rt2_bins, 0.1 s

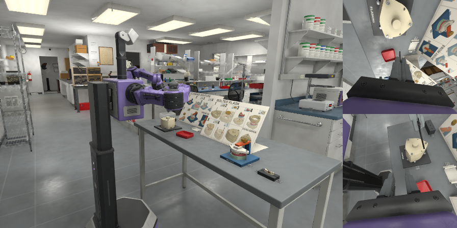R 341 -147 197, 0 70 -71, 100 -1 0, 30. L 416 -6 221, 33 -37 -87, 93 -1 35, 4. Base. Camera -401 -1299 471, 53 82 -22, 84 -54 1

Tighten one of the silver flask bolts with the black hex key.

0 128 128 128 128 128 128 175 128 128 127 132 139 159 255 128 128 128
